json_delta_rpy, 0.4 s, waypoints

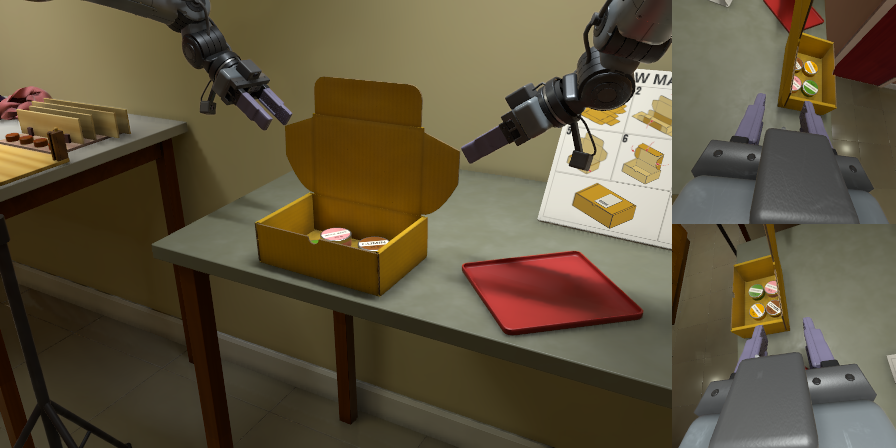R 420 -241 205, 5 82 -57, 99 -10 -5, 50. L 470 169 203, -14 -81 -57, -99 11 9, 48. Base. Camera -557 -537 532, 79 45 -41, 48 -88 -5

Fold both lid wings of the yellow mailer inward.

{"right": {"position": {"x": -0.6, "y": 9.4, "z": -8.3}, "rotation": {"roll": -0.2, "pitch": 0.2, "yaw": -0.2}}, "left": {"position": {"x": -5.2, "y": -9.8, "z": -6.9}, "rotation": {"roll": 0.3, "pitch": 0.0, "yaw": 0.8}}, "base": {"forward": 0.4, "left": 0.7, "turn_left": 0.0}}
